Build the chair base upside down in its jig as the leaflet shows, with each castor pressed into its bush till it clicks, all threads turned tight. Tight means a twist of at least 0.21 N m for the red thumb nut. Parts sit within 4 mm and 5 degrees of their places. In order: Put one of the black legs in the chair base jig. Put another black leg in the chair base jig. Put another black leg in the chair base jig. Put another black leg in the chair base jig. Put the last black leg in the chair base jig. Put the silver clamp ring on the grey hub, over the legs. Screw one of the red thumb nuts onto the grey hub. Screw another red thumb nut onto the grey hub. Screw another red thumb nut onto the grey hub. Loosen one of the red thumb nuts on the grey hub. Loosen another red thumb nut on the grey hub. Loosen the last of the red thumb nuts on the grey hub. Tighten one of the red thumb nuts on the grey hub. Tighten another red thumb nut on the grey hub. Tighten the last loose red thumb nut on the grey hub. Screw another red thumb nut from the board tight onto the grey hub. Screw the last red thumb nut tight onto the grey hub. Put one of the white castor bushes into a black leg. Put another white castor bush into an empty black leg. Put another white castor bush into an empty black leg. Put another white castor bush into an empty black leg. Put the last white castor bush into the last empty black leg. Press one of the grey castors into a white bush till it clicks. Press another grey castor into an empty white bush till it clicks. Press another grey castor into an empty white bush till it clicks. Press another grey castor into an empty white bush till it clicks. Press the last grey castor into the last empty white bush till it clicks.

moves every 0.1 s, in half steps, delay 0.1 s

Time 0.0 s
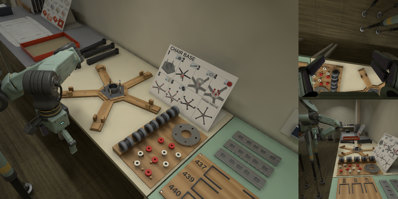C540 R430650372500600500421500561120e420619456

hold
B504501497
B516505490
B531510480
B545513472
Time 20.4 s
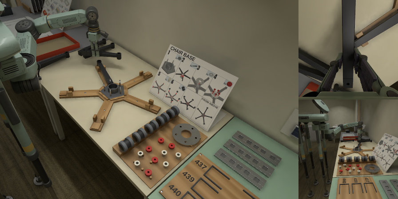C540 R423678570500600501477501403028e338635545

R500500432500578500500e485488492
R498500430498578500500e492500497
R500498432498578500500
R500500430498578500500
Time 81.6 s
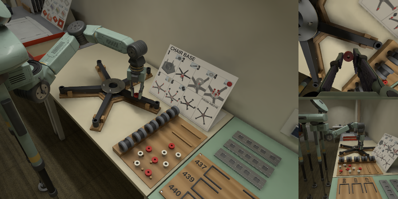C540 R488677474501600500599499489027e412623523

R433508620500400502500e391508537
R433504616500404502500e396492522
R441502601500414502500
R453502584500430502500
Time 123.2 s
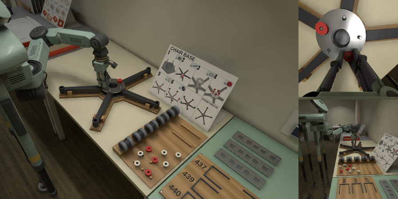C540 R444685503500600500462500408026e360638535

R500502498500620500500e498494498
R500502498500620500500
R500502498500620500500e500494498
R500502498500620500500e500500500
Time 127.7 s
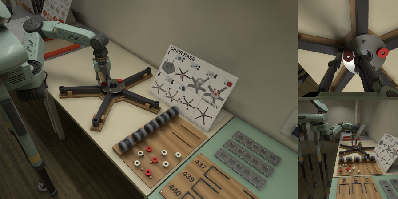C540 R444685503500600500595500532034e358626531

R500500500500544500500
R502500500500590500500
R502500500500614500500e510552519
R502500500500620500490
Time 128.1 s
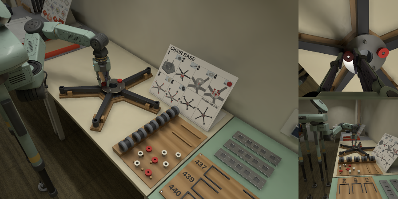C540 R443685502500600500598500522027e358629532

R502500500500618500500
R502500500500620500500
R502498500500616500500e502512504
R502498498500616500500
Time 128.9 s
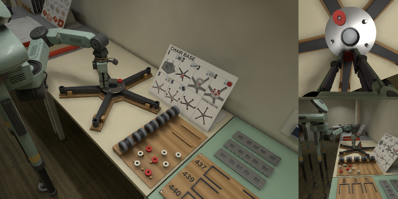C540 R444686503500600500512500401026e360639535

R500498498500616500500e500494498
R500498498500618500500e500500500
R500498500500616500500e502502500
R500498500500618500500e500498500
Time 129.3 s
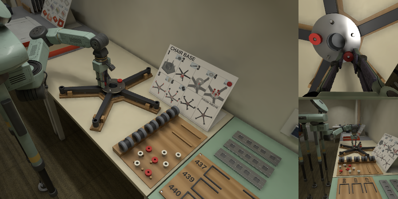C540 R444686503500600500442500418026e360638535

R500498500500620500500
R500498500500618500500e500492498
R500498500500618500500
R500498500500618500500e498492498
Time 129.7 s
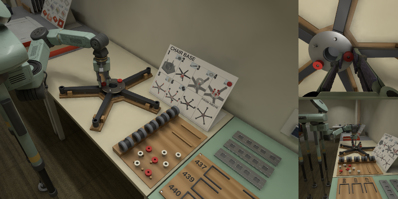C540 R444686502500600500400500498026e361639535

R500498500500620500500e500498500
R500498500500616500500e500504502
R500498500500616500500e500498500
R500498500500616500500
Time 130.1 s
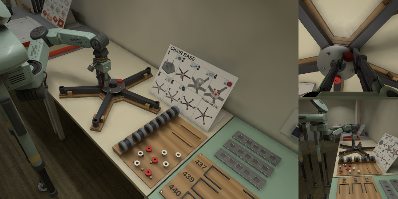C540 R444686502500600500432500573026e361639535

R500498500500616498500
R500498502500610498500
R500498502500570500500
R500498500500528500500
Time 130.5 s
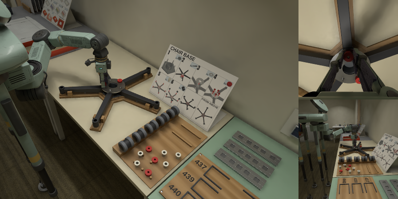C540 R444686502500600500507500600026e362644536

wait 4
R500496500
hold
hold
R500496500500452500510e491472495
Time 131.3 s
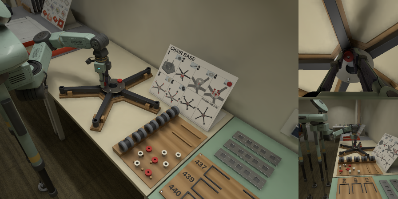C540 R444686502500600500519500598026e363645536

R500496500500406500508
R500496500500384500500
R500500502500382500500
R500500500500380500500
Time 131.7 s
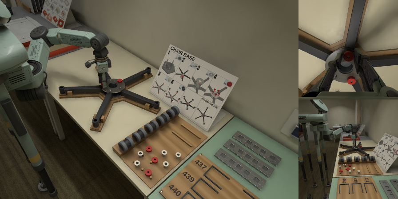C540 R444685502500600500458500591034e361639535

R500500500500380500500
R500500500500382498500
R500500500500384498500
R500500500500380500500e493474491
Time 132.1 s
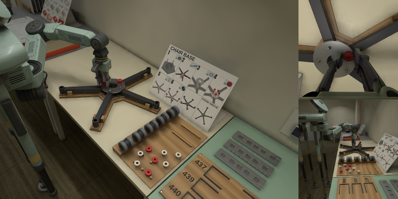C540 R444685502500600500404500529034e359630532

R500498500500384500500e497484494
R500500500500382500500e498504502
R500500500500384500500e498496498
R500500500500382498500e498508502
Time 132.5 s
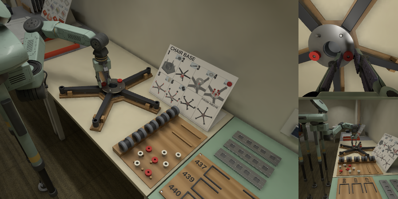C540 R444685502500600500414500448034e358625531

R500500500500384500500
R500500500500384500500e500502502
R500500500500382500500e500496498
R500500500500380500500e498510504
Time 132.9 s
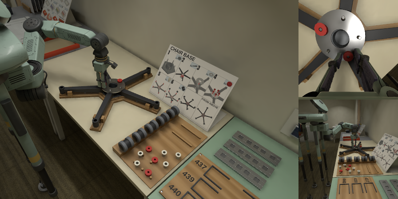C540 R444685502500600500470500405034e358625531

R500500500500382500500e500500500
R500500500500380500500e500510504
R500500500500384500500e498496498
R500500500500382500500e500500500
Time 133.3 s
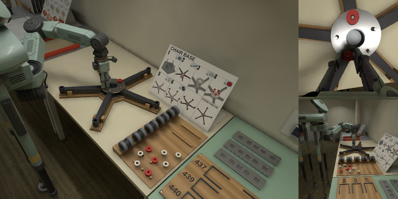C540 R444685502500600500560500420034e358626531

R500500500500382500500e498494498
R500500500500382500500e500504502
R500500500500384500500e500494498
R500500500500382500500e500500500
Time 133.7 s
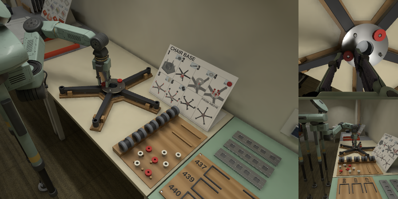C540 R444685502500600500600500491034e358625531

R500500500500392500485
R500500500500430500500e497488494
R500498500500482500500
R502500500500544500500
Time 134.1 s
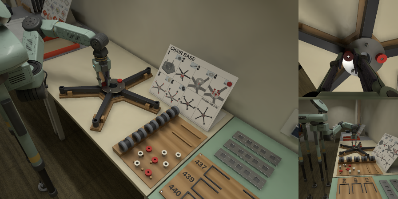C540 R443685502500600500587500550027e357623530

R502500500500590500500
R502500500500614500500
R502498500500618500490e510558521
R502498500500620500500
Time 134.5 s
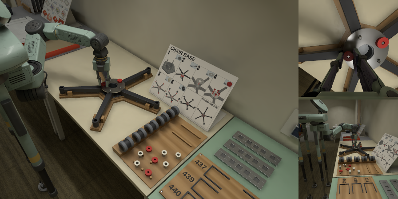C540 R443685502500600500600500492026e358629532

R502498500498620500500
R502498500498622500500e505526507
R502498498498620500500e504506502
R502498498500620500500e502504502
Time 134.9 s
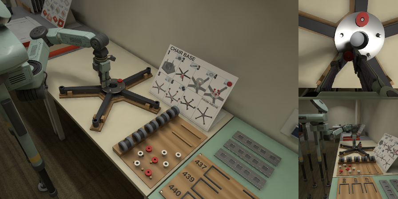C540 R443685503500600500560500420026e360638535

R502498498500618500500e498502502
R500498498498620500500e498500500
R500498498498620500500e498488496
R500498498500618500500
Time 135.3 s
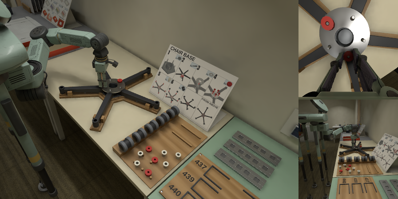C540 R444685503500600500480500402026e361638535

R500498498500616500500e500498500
R500498498498616500500e500506502
R500498498500618500500e500494498
R500498498500620500500e500500500
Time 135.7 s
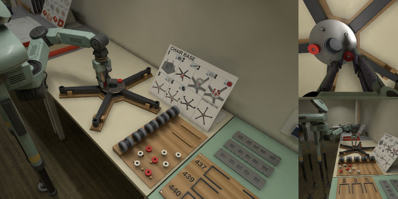C540 R444685503500600500415500448026e360638535

R500498500500620500500e502502500
R498498500500618500500e498502500
R498498500500616500500e500510502
R500498500500618500500e500492498
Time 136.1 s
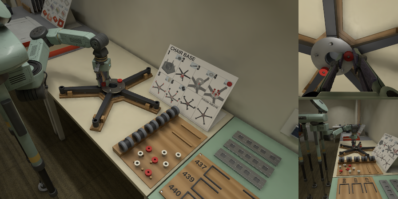C540 R444685502500600500404500528026e360639535

R500498500500620500500e502500500
R500498500500618500500e498490498
R500498500500620500500e502500500
R500498502500620500500
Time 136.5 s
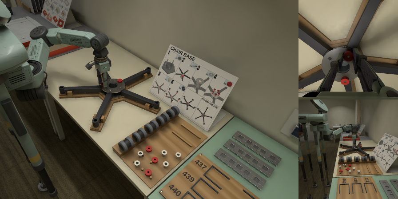C540 R444685502500600500456500590026e360638535

R500498502500612500500
R500498502500570500500
R500498500500530500500
hold
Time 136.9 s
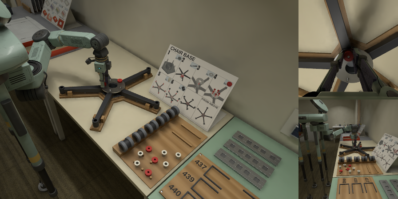C540 R444685502500600500517500599026e362643536

hold
R500498500500456500510
R500498500500410500508
R500498500502386500500
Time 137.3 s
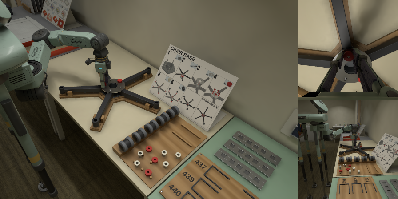C540 R444685502500600500498500600029e362642536

R500500502500380500500
R500500500500382498500e484452486
R500500500500382498500
R500498500500384500500
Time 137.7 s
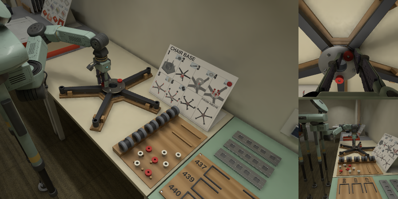C540 R444685502500600500431500573034e359633533

R500500500498384500500
R500500500500380500500e495480493
R500500500500384500500e500506502
R500500500500384500500e500506502
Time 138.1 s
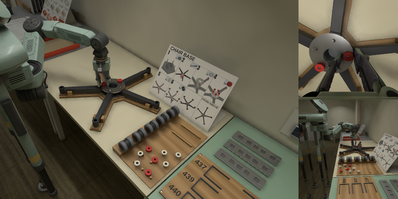C540 R444685502500600500400500498034e358625531

R500500500500382500500e498502502
R500500500500382500500e498494498
R500500500500380500500e500500500
R500500500500380500500e498498498
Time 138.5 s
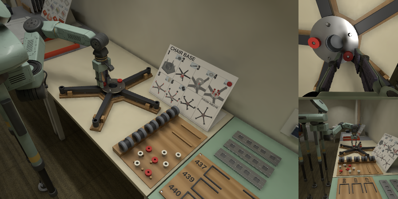C540 R444685502500600500442500418034e358625531

R500498500500384500500e500502500
R500500500500382500500e498496498
R500500500500382500500e500500500
R500500500500380500500e500498500
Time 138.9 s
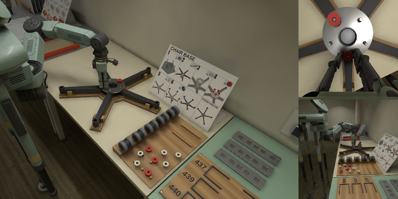C540 R444685502500600500522500402034e358625531

R500500500500382500500e502510504
R500500500500384500500e500496498
R500500500500384500500e500506502
R500500500500382500500e500494498
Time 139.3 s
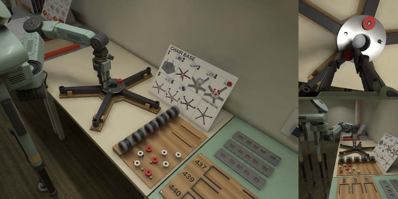C540 R444685502500600500587500451034e358625531

R500500500500382500500e502504502
R500500500500384500500e500492496
R500500500500392500485e502506502
R500500500500428500500e502512504
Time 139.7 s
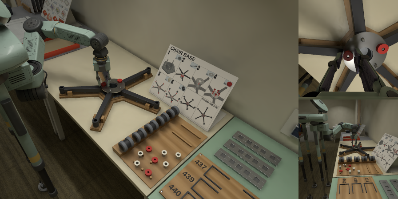C540 R444685502500600500595500532034e358625531

R500500500500482500500
R500500500500546500500
R502500500500592500500
R502500498500614500500e514548517
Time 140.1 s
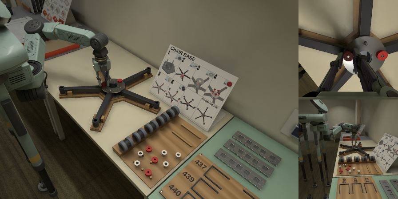C540 R443685503500600500592500539027e358628532

R502500498500620500500
R500500498500622500490
R500500498500622500500e505520506
R500500496500622500500e504514504
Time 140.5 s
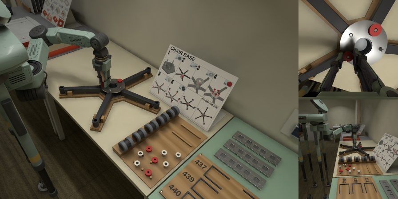C540 R444685503500600500588500452026e360637535

R500500496500620500500e502500500
R498500498500622502500e502500500
R498500498500624502500e500492498
R498500498500622502500e500496500
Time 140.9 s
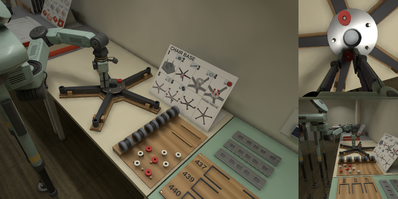C540 R444685503501600500534500406026e360638535

R498500498500622500500e500506502
R498500500500624500500e500500500
R498500500502624500500
R498500500502622500500e500496498
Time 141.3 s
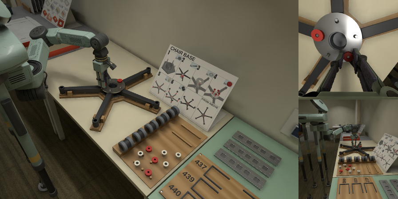C540 R444685502501600499444500417026e360638535

R498500502502622502500e504498500
R498500502502624502500e500496500
R500500502500624500500e502500500
R500500498500622500500e502506502
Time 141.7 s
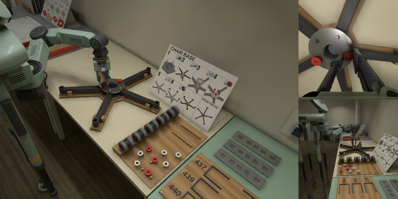C540 R444685502500600500401500485027e360638535

R500500500500622500500e502500500
R500500502502620500500e500500500
R502500502502620500500e500492498
R502500500500624500500
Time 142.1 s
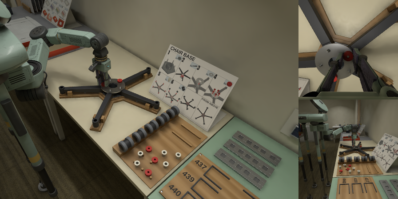C540 R444685502500600500423500564027e360638535

R500500500500622500500e505528507
R500500502500620500500
R502500502500610498500
R502500500498576500500
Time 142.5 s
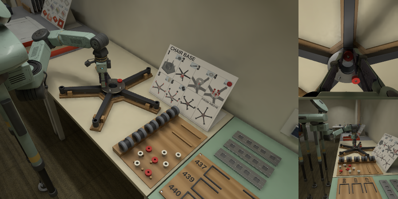C540 R444685502500600500495500600027e362642536

R500500500502534500500
hold
hold
R500500502500456500510e491474495
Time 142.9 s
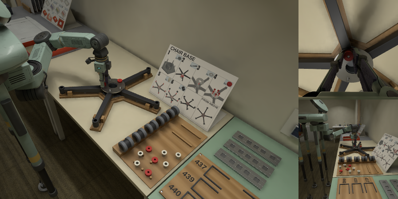C540 R444685502500600500518500598026e363646536

R500500502500408500508e478428484
R500500502502386500500
R500498500502384500500e482438484
R500500500500382498500e488462487
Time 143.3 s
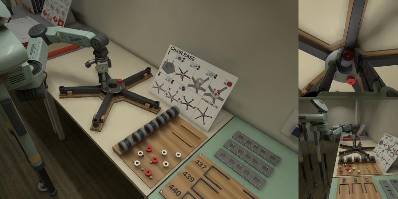C540 R444685502500600500458499591034e360636534

R500500500500382498500
R500500500498382500500
R500498500500382500500e494464487
R500498500500382500500e498494498
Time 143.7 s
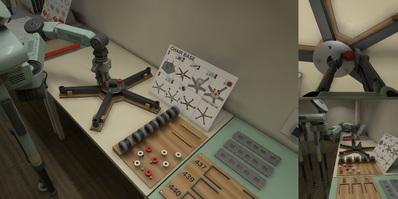C540 R444685502500600500404500529034e358627531

R500500500500384498500e498508502
R500502500500384498500e498508502
R500500500500384500500e500496498
R500500500500382500500e500500500
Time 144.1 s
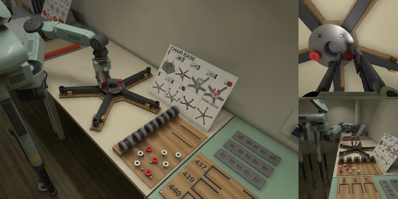C540 R444685502500600500409500458034e358626531

R500500500500384500500e500496498
R500500500500384500500e500500500
R500500500500382500500e500494498
R500500500500384500500e500500500
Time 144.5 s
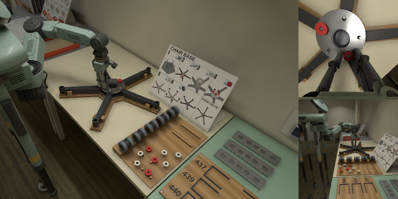C540 R444685502500600500480500402034e358625531

R500500500500382500500e498498500
R500500500500382500500e500510504
R500500500500382500500e498498500
R500500500500382500500e500504502
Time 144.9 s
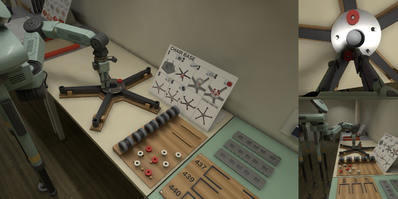C540 R444685502500600500560500420034e358626531

R500500500500384500500e498494498
R500500500500382500500e500504502
R500500500500382500500e498492496
R500500500500382500500e500506502
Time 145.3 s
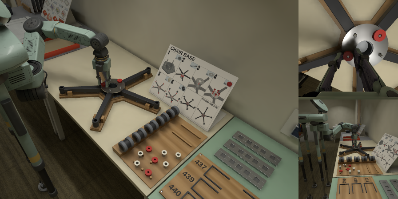C540 R444685502500600500598500480034e358625531

R500500500500392500466e500496498
R500500500500432500500
R500500500500480500500
R502500500500542500500
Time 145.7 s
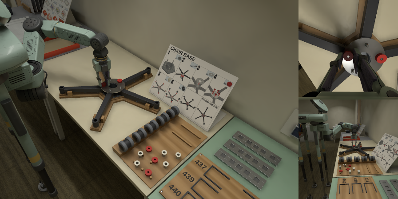C540 R443685502500600500587500549028e358624530

R502500500500588500500
R502500500500610498500e508550517
R502500498500618500500
R502500500500616500500
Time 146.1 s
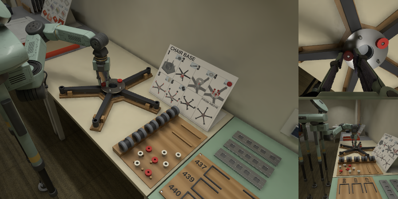C540 R443685502500600500600500493027e358630532

R502500500500616500500
R502500498500618498500e503522506
R500500498500618500500
R500500498500618500500e502502500
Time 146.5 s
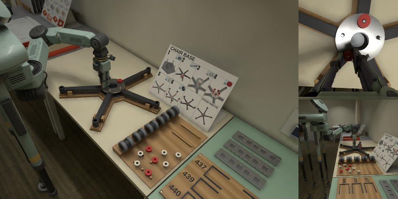C540 R444685502500600500565500424027e360637535

R502500500498618500500e500500500
R500500498500618500500e502502500
R498500498500618500500e498502500
R500500500500618500500
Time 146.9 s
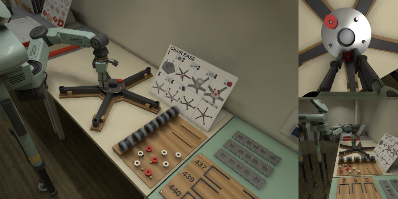C540 R444685502500600500490500401027e360638535

R502500500500616500500e498498500
R500500500500616500500e500500500
R498500500500618500500e496494498
R500500500500618500500e500500500
